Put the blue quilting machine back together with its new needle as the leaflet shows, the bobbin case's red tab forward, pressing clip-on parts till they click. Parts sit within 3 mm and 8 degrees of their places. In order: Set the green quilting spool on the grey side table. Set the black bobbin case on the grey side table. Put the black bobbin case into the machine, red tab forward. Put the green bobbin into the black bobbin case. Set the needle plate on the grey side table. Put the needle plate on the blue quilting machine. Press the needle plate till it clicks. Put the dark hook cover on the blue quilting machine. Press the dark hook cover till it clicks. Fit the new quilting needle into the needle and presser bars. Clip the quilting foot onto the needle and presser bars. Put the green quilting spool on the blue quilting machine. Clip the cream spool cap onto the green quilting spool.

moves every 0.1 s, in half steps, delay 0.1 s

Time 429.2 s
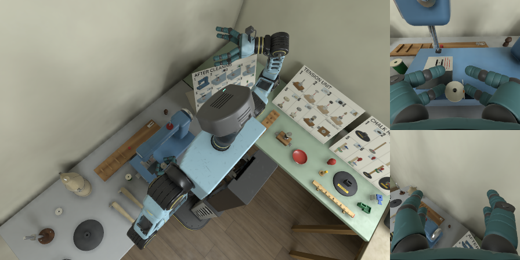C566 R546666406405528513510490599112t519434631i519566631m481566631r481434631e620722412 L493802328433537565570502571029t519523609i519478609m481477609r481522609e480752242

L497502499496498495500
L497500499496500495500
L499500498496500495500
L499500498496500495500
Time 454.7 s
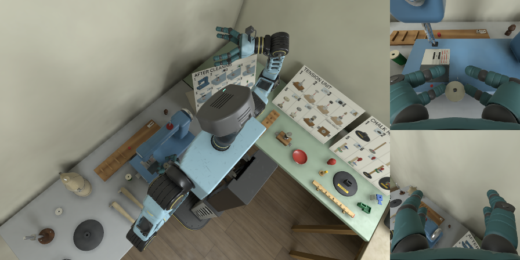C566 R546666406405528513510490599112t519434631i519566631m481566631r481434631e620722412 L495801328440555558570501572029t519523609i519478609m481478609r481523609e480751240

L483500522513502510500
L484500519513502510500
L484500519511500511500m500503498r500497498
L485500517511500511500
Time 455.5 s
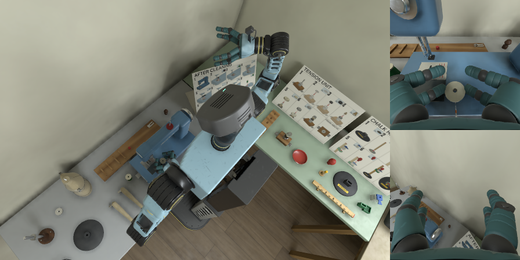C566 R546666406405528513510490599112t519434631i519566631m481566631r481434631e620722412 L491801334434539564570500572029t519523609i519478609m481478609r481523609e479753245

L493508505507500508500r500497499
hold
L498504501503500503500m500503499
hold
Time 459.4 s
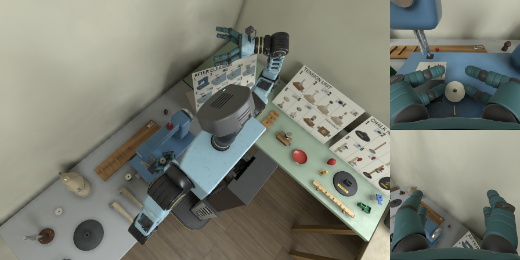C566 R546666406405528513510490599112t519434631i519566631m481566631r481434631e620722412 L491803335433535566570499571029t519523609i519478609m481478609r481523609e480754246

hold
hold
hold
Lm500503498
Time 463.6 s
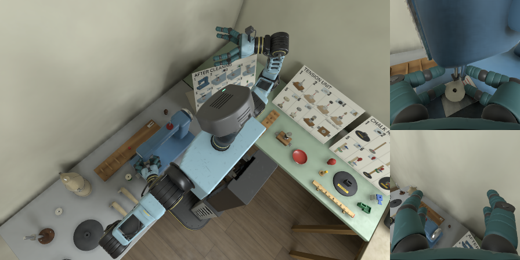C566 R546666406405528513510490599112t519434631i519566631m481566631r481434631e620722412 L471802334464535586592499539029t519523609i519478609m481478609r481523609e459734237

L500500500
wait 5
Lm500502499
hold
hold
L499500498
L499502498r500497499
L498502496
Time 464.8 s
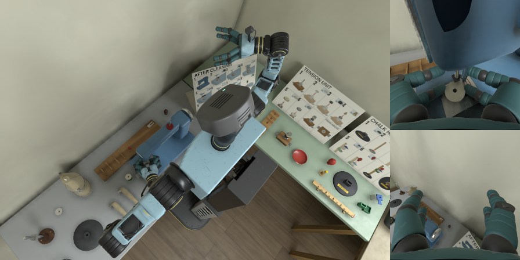C566 R546666406405528513510490599112t519434631i519566631m481566631r481434631e620722412 L471802334464535586592499539029t519523609i519478609m481478609r481523609e459734237

L499502498
L499502498
hold
hold
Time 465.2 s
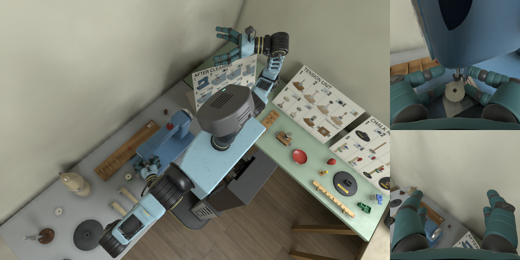C566 R546666406405528513510490599112t519434631i519566631m481566631r481434631e620722412 L471803334464535586592499539029t519523609i519478609m481477609r481523609e459734237

hold
Lt500504502i500496502m500498502r500501502
Lm500497502r500502502
Lm500496502r500503502
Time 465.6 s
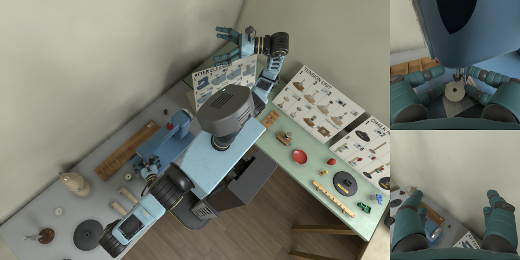C566 R546666406405528513510490599112t519434631i519566631m481566631r481434631e620722412 L471803334464535586592499539032t519524610i519476610m481477610r481523610e459734237

hold
Lr500502500
hold
Lr500501500
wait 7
L501496497501500502500
L502494495
L506490493
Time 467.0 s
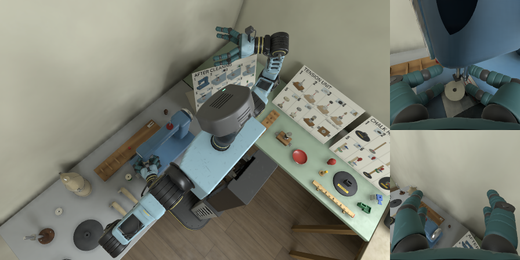C566 R546666406405528513510490599112t519434631i519566631m481566631r481434631e620722412 L471803334464535586592499539036t519526611i519474611m481473611r481526611e459734237

L507488491
L511486485
L514486477
L521486468
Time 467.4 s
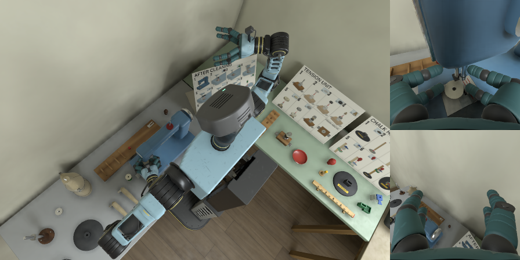C566 R546666406405528513510490599112t519434631i519566631m481566631r481434631e620722412 L472801332464535586592500539036t519526611i519474611m481473611r481526611e459732236

L525486460
L527488455
L525492455
L519494466
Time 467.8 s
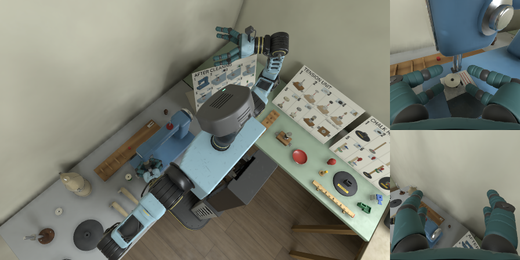C566 R546666406405528513510490599112t519434631i519566631m481566631r481434631e620722412 L475799327464535586592500539036t519526611i519474611m481473611r481526611e459730234

hold
hold
L501500497
hold
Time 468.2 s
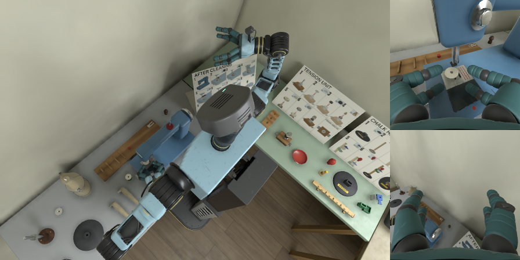C566 R546666406405528513510490599112t519434631i519566631m481566631r481434631e620722412 L477798323464535586592500539036t519526611i519474611m481473611r481526611e459729232

hold
B496500500
B484500500
B469500500
B461500500
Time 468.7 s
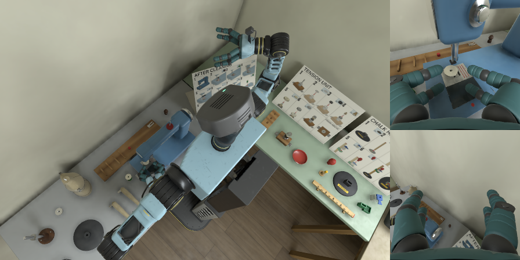C566 R548666403405529512510491599112t519434631i519566631m481566631r481434631e625722408 L481799320464536586592499539036t519526611i519474611m481473611r481526611e464729228

B463500500
B476500500
hold
hold
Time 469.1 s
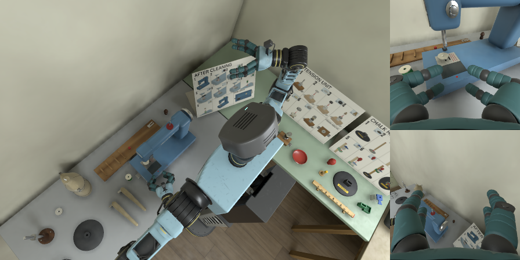C566 R561665391405527513510490599112t519434631i519566631m481566631r481434631e632722401 L491797310464534587592500539036t519526611i519474611m481473611r481526611e471729221

hold
hold
hold
hold
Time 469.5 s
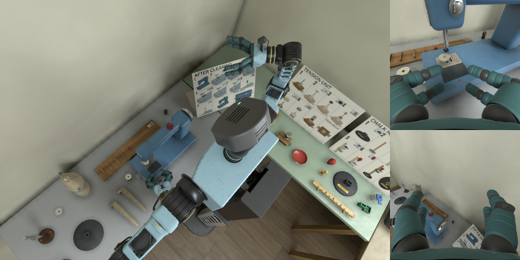C566 R556666396405529512510491599112t519434631i519566631m481566631r481434631e632722401 L488798313464535586592500539036t519526611i519474611m481473611r481526611e471729221

hold
hold
hold
hold
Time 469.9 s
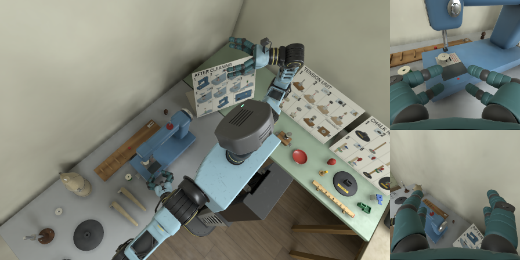C566 R558666394405528513510490599112t519434631i519566631m481566631r481434631e632722401 L489798312464535586592500539036t519526611i519474611m481473611r481526611e471729221

hold
hold
Lt500502502i500498502m500498502r500502502
Lt500510511i500489511m500490511r500511511
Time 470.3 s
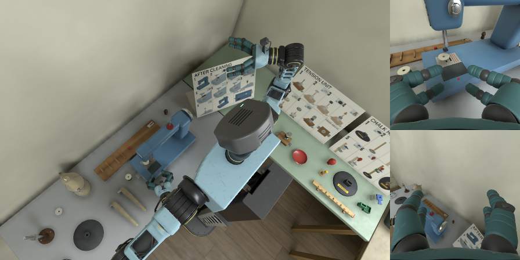C566 R558666394405528513510490599112t519434631i519566631m481566631r481434631e632722401 L489798312464535586592500539037t519526611i519474611m481473611r481526611e471729221

Lt500524519i500475519m500475519r500525519
Lt500532518i500466518m500467518r500534518
Lt500526510i500471511m500471511r500529511
Li500481503m500481503r500519503
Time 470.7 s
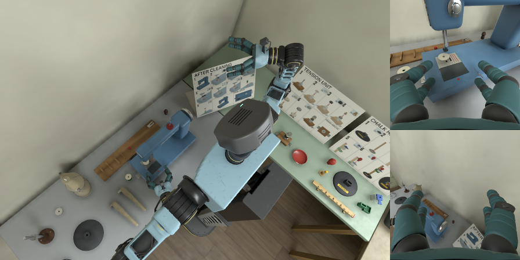C566 R558666394405528513510490599112t519434631i519566631m481566631r481434631e632722401 L489798312464535586592500539100t519559632i519443631m481443631r481558631e471729221

Lt500508499
Lt500504499
hold
L504498500500498500500t500488500i500512500m500512500r500488500
L509496501501494502500t500488500
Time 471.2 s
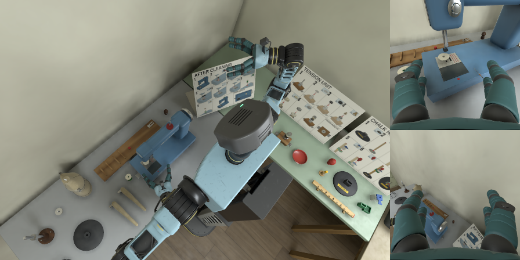C566 R558666394405528513510490599112t519434631i519566631m481566631r481434631e632722401 L489798312464535586592500539112t519566631i519434631m481434631r481566631e471729221

L517494504503490503500t500489500i500511500m500511500
L522492506506486504500t500490499i500510499m500510499r500490499
L527490508508484503500t500489500i500511500m500511500r500490500
L532492509508480503500t500489500i500511500m500511500r500489500
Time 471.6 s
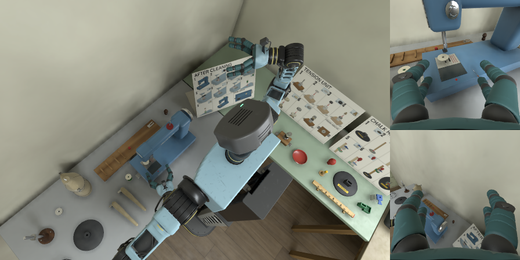C566 R558666394405528513510490599112t519434631i519566631m481566631r481434631e632722401 L491797313459533585590500544085t519550631i519449631m481449631r481552631e474733222

L534494510509478505500t500488500i500512500m500511500r500489500
L537498511509476505500t500488500i500511500m500511500r500489500
L537500511509476505500t500488500i500511500m500511500r500489500
L537504511509478505500t500488500i500512500m500511500r500489500
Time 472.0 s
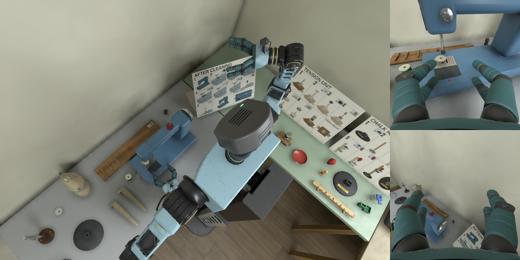C566 R558666394405528513510490599112t519434631i519566631m481566631r481434631e632722401 L497796314448528581584500554057t519535631i519462631m481461631r481539631e480741225

L537508511509478507500t500488500i500512500m500512500r500488500
L535512512509478507500t500488500i500512500m500512500r500488500
L531514513507478508500t500488500i500513500m500513500r500487500
L529516512507478506500t500494500i500513500m500513500r500487500
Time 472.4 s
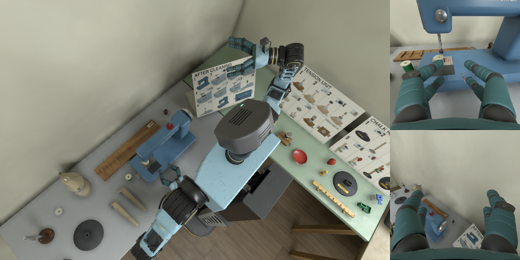C566 R558666394405528513510490599112t519434631i519566631m481566631r481434631e632722401 L502797316437521575577500564030t519521631i519475632m481474632r481526632e489750229

L524516512507480506500t500495500i500506500m500506500r500494500
L522514512507484506500i500505500m500506500r500494500
L517512510504486505500t500495499i500505498m500505498r500495498
L513512510504488505500t500492497i500513495m500513495r500487495
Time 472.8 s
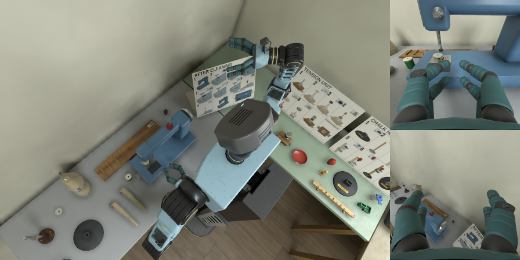C566 R558666395405528513510490599112t519434631i519566631m481566631r481434631e632722401 L505799318430517569570500571015t519515631i519483632m481483632r481518632e496754233

L509508507t500501500i500501500m500501500r500498500
Lt500503501
hold
L499502498500498500500
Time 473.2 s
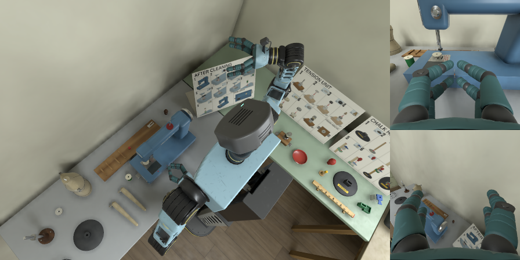C566 R558666395405528513510490599112t519434631i519566631m481566631r481434631e632722401 L507801320426514566566500575010t519513631i519488631m481487631r481512631e500757236

Lm500499500
hold
hold
hold
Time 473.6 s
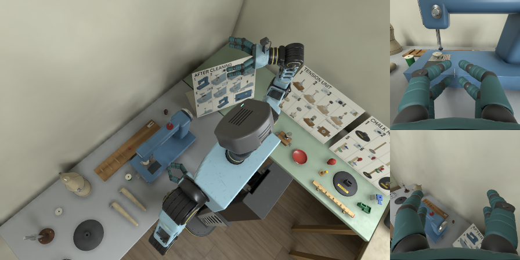C566 R558666395405528513510490599112t519434631i519566631m481566631r481434631e632722401 L507801319425514565566500575012t519514631i519486631m481486631r481514631e501757236

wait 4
L494502502502500499500
L491506506
L486508508
L485508510
L488506507
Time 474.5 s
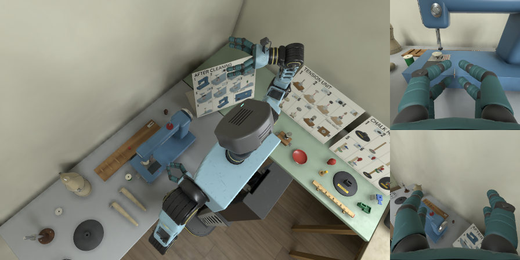C566 R558666395405528513510490599112t519434631i519566631m481566631r481434631e632722401 L506802320425514565566500575012t519514631i519486631m481486631r481514631e500758237

L491504506e490502508
L494502502
L494502502
L494502502
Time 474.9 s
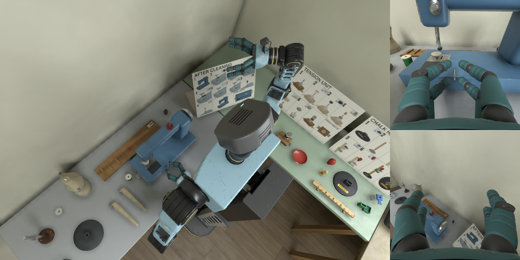C566 R558666395405528513510490599112t519434631i519566631m481566631r481434631e632722401 L504803322425514565566500575012t519514631i519486631m481486631r481514631e499758238

L494502502
hold
hold
hold
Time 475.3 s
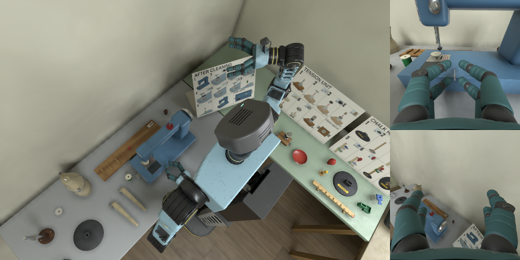C566 R558666394405528513510490599112t519434631i519566631m481566631r481434631e632722401 L504803322425514565566500575012t519514631i519486631m481486631r481513631e499758238

Lr500501500
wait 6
Lr500501501
L497500499500502500500
L499500498500508500500r500502501
L499500498500510500500
L497500499
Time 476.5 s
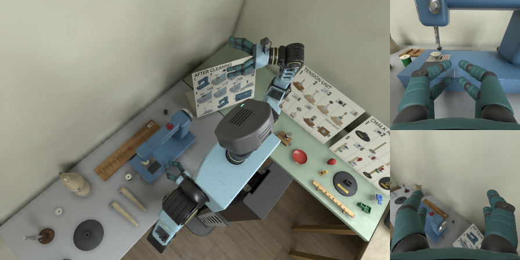C566 R558666394405528513510490599112t519434631i519566631m481566631r481434631e632722401 L504803322427514567567500574012t519514631i519486631m481486631r481514631e498757237

hold
L497500499502502499500
Lr500501500
hold
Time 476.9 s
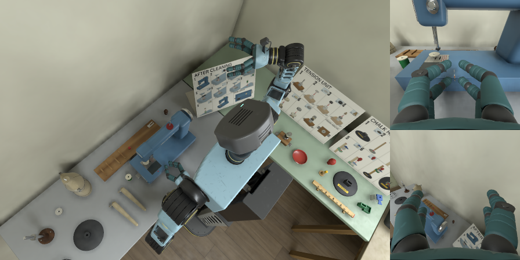C566 R558666394405528513510490599112t519434631i519566631m481566631r481434631e632722401 L504803322429514569569500572012t519514631i519486631m481486631r481514631e497757237

L500500500500500500500
hold
hold
hold
hold
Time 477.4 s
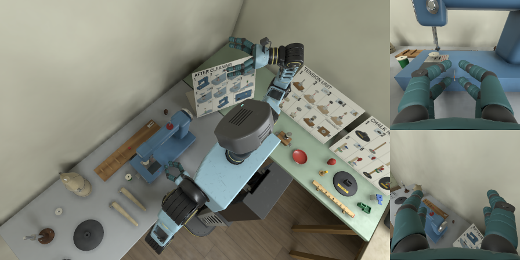C566 R558666394405528513510490599112t519434631i519566631m481566631r481434631e632722401 L504803322429514569569499572012t519514631i519486631m481486631r481514632e497757237

hold
hold
Lr500500501
Lr500500501
L497500499r500499500
L497500497500498500500
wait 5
Lr500501500
L498500501
hold
hold
L497500499
Lr500501500
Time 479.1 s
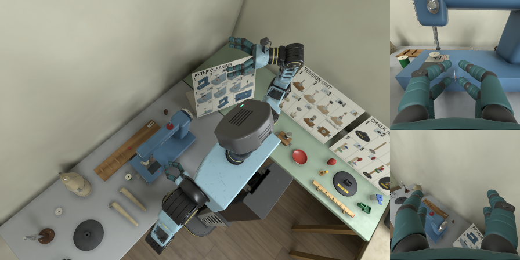C566 R558666394405528513510490599112t519434631i519566631m481566631r481434631e632722401 L504803322428514568569499573012t519514631i519486631m481486631r481514631e497757237

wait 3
Lt500494500i500505500m500504501r500496501
hold
Lt500494500i500505500m500505500r500495500
Lt500494500i500505500m500506500r500494500
Li500505500m500506500r500494500
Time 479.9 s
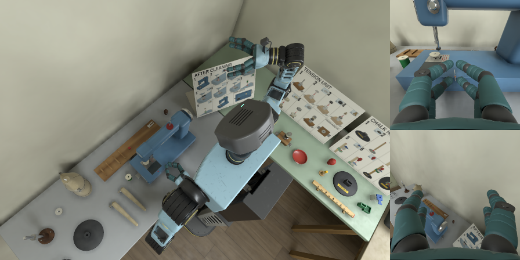C566 R558666394405528513510490599112t519434631i519566631m481566631r481434631e632722401 L504803322428514568569499573001t519508631i519491631m481490631r481511631e497757237

Li500505500m500505500r500495500
Lt500497498i500505498m500504498r500496498
Lt500496498i500505497m500505497r500495497
hold
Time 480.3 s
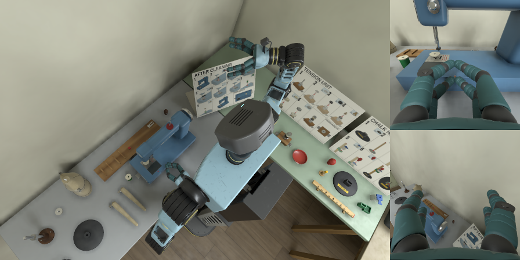C566 R558666394405528513510490599112t519434631i519566631m481566631r481434631e632722401 L504803322428514568569499573000t519506631i519493632m481493631r481508631e497757237

Lt500497498
Lm500504498r500496498
hold
hold
Li500504498
hold
Lt500498499
hold
L499500498
hold
L501500497
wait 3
Li500503498
hold
L501500497
hold
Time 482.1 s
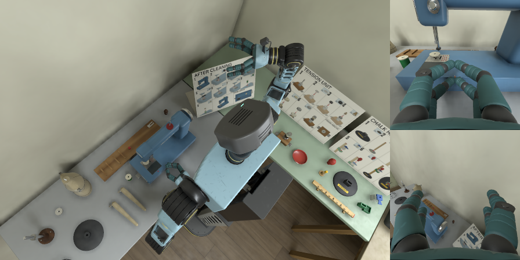C566 R558666395405528513510490599112t519434631i519566631m481566631r481434631e632722401 L504803322428514568569499573000t519506631i519492630m481493631r481508631e497757237

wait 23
L497498499
hold
hold
hold
hold
hold
hold
hold
hold
L497486497500502500500
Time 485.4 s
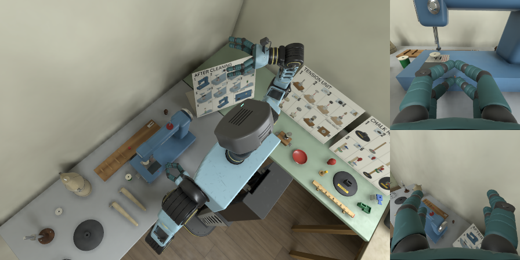C566 R558666395405528513510490599112t519434631i519566631m481566631r481434631e632722401 L504803322428514568569499573000t519506631i519492630m481493631r481508631e497757237

L490474496500504500500
L472468485497512497500
L455470475494520496500
L443474465493528494500
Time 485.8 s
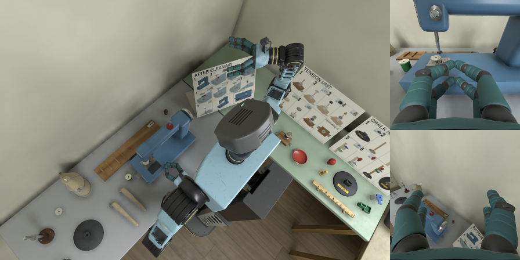C566 R558666395405528512510490599112t519434631i519566631m481566631r481434631e632722401 L502799321431515570571500570000t519506631i519492630m481493631r481508631e495755235

L435474462493530492500
L430476461491532493500
L429478464489532494500
L429482468489532494500
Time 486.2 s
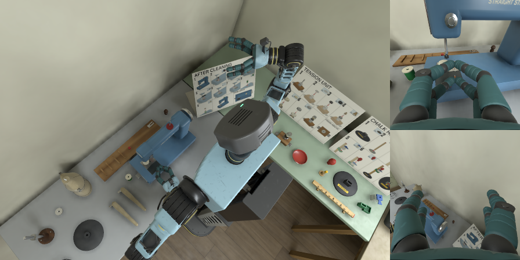C566 R558666394405528513510490599112t519434631i519566631m481566631r481434631e632722401 L492796315444522580582500557000t519506631i519492630m481493631r481508631e481743226

L427484474486532493500
L426486478486530493500
L426488483484530492500
L426492487482528492500
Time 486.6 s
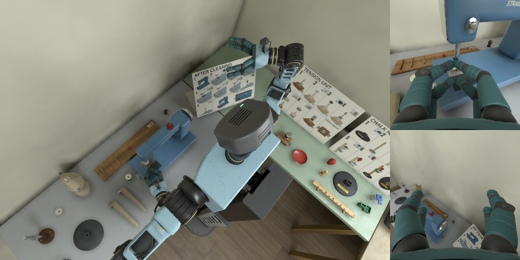C566 R558666394405528513510490599112t519434631i519566631m481566631r481434631e632722401 L479793311462531587592500540000t519506631i519492630m481493631r481508631e469722219

L425494492480528493500
L425498496480526493500
L427500502478526494500
L428502508476524495500
